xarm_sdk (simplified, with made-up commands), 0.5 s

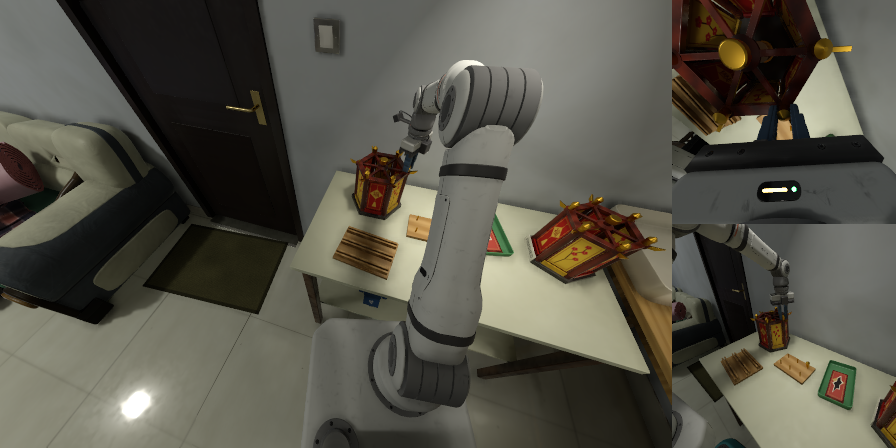R 660 -70 207, 0 0 -100, 75 -66 1, 18. Base. Camera -1 154 706, 62 3 -79, 5 -100 0
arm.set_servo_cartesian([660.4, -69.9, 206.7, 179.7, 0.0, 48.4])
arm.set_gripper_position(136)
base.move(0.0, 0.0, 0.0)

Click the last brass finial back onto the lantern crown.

arm.set_servo_cartesian([660.6, -69.8, 209.0, 179.6, -0.1, 48.3])
arm.set_gripper_position(244)
base.move(-0.2, 0.0, 0.0)
